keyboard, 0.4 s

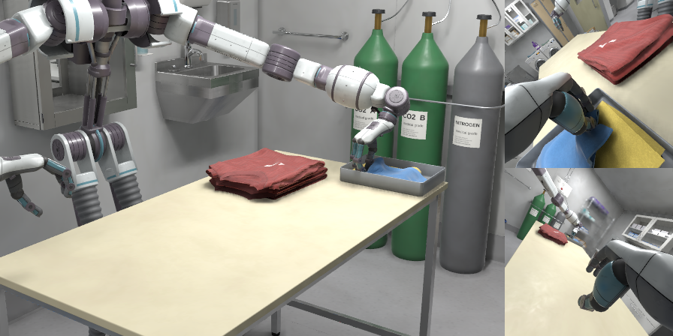R -488 581 1641, 44 87 23, 77 -50 41, 60, tips 21 18 153, 30 98 155, 6 98 155. L 380 712 2345, -5 100 -4, 78 6 63, 15, tips 21 -41 153, 30 -75 154, 6 -76 155. Base. Camera 764, 0 29 96, 100 0 0

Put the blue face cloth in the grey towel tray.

L> a2 f3 i5 l5
